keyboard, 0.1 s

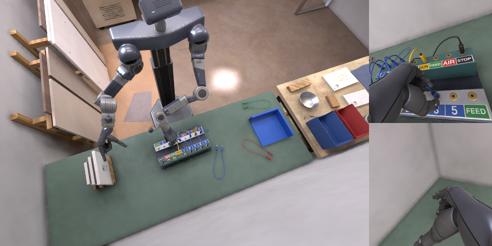R -342 853 156, 47 64 -60, -79 0 -61, 72, tips 15 -12 123, 15 105 124, 7 43 74, -10 41 66, -21 39 60. L -97 1188 287, -11 97 -21, -71 7 70, 15, tips 15 -26 125, 15 -68 125, 6 -44 75, -10 -41 65, -21 -40 58. Base. Camera 2131, 1 94 35, 100 -1 0

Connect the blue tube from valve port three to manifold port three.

L> d3 r4 w1 x1
